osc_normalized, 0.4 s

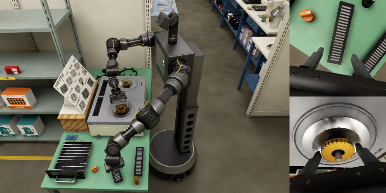R 465 115 1039, -12 39 -91, -96 -27 1, 91. L 567 543 942, 5 -29 -96, -99 -17 0, 74. Base. Camera 491 1264 2120, -14 -75 -65, -98 21 -4

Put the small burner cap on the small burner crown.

[0.002, -0.009, 0.062, 0.000, 0.000, 0.000, -0.66, 0.003, -0.019, -0.084, 0.000, 0.000, 0.000, -0.35, 0.000, 0.000, 0.000]
